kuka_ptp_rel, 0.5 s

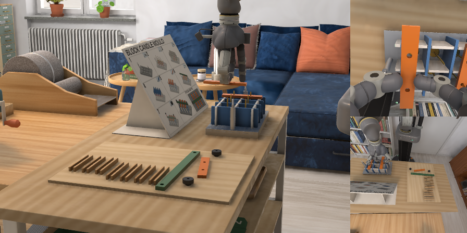R joints -16 23 -37 111 1 59 36, 535 -131 938, 1 -1 -100, 15 -99 1, 14, tips 0 -20 158, 30 100 175, 0 17 160, -30 95 176. Torso joints 697. Camera -26 1428 1264, 41 -87 -26, -90 -43 -1

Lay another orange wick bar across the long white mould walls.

PTP_REL {A1 10.35, A2 4.05, A3 1.40, A4 0.18, A5 5.00, A6 -3.58, A7 -11.59}
GRIP(0.0)
